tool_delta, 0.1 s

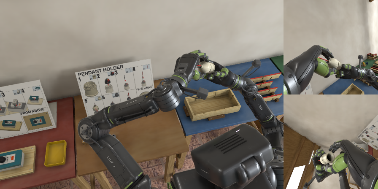R 218 603 563, -64 -61 -47, -62 4 79, 54, tips 15 12 124, 24 81 125, 6 81 125, -10 40 66, -21 39 59. L 191 573 543, 64 62 46, -7 64 -76, 32, tips 15 -22 125, 24 -69 125, 5 -69 125, -10 -43 55, -22 -42 51. Base. Camera 1137, -4 80 60, 100 4 0

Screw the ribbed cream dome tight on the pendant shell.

R500499504500500500499t500500500i500500500m501500500r500500501l500500500 L500500500500500500485t503471492i498516496m501514495r500500500l500500500 B500500500
